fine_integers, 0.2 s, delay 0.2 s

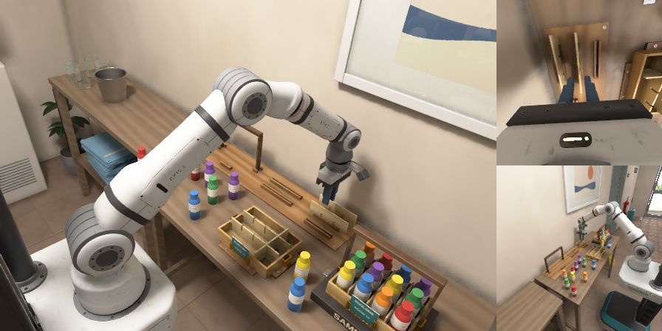R 690 -139 95, 1 0 -100, -100 -1 -1, 20. Base. Camera -86 -542 793, 58 57 -58, 73 -69 6
68954,-13928,9487,-22303,22054,-61,2009,0,0,0

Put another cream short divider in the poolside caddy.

68989,-14981,5063,-22292,22071,-49,2009,-1,-5,0
